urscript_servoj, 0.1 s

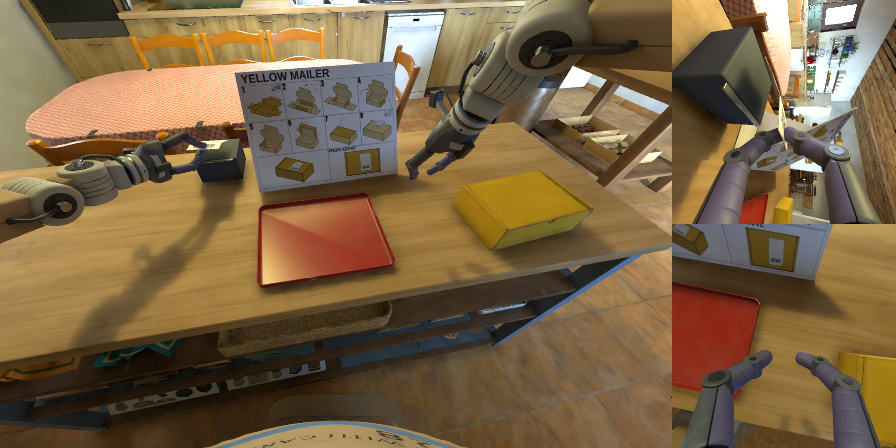R joints 123 20 -121 84 -57 16 -133, 544 -186 154, 35 13 -93, 35 -94 0, 26, tips 0 -22 146, 0 21 147. L joints 78 54 -99 70 9 14 -94, 666 338 135, 84 -50 -21, 18 -11 98, 0, tips 0 6 145, 0 -4 145. Torso joints 464. Base. Head 0 48. Camera 104 1 481, 67 0 -75, 0 -100 0
servoj([2.1507, 0.3519, -2.1083, 1.4574, -0.9932, 0.2795, -2.3292]) # right
rq_move(202) # right
set_thumb([0.000, -0.022, 0.146]) # right
set_index([0.000, 0.021, 0.147]) # right
servoj([1.3637, 0.9420, -1.7324, 1.2206, 0.1610, 0.2371, -1.6365]) # left
rq_move(255) # left
set_thumb([0.000, 0.006, 0.145]) # left
set_index([0.000, -0.004, 0.145]) # left
set_torso([0.464])
set_base([0.000, 0.000, 0.0000])
set_head([-0.0002, 0.8388])

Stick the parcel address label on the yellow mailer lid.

servoj([2.1479, 0.3463, -2.1106, 1.4438, -0.9916, 0.2840, -2.3353]) # right
set_index([0.000, 0.021, 0.146]) # right
servoj([1.3763, 1.0042, -1.7367, 1.3368, 0.1543, 0.1859, -1.6497]) # left
set_thumb([0.000, -0.020, 0.128]) # left
set_index([0.000, 0.032, 0.118]) # left
set_base([0.000, 0.000, 0.0001])
